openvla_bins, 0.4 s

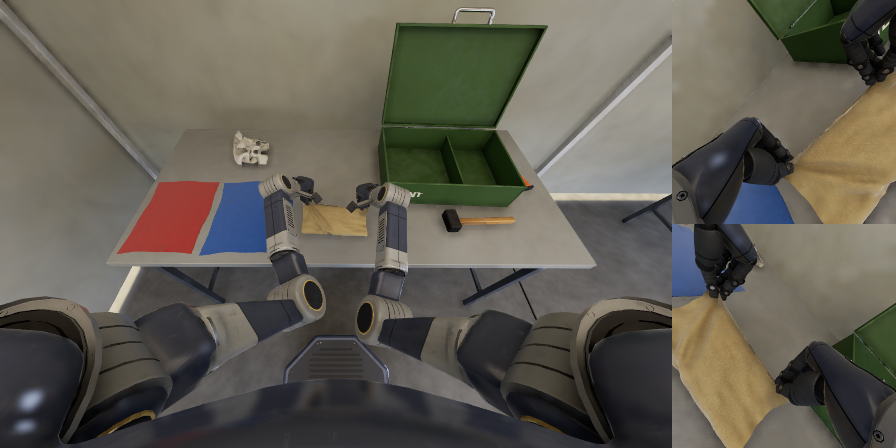R 93 -62 813, -3 47 88, -31 -84 44, 0, tips 14 45 124, 19 53 126, 3 50 126, -12 47 122, -28 49 109. L -101 -86 822, 3 48 88, -33 83 -44, 0, tips 13 -39 125, 20 -48 125, 4 -48 126, -13 -47 121, -28 -49 109. Base. Head 0 57. Camera 724, 0 -54 -84

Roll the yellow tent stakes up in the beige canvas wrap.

128 129 142 120 128 124 0 128 129 128 128 128 128 128 128 128 128 128 128 128 128 128 128 130 143 121 129 132 0 128 128 128 128 128 128 128 128 128 128 128 128 128 128 128 128 128 128 128 128
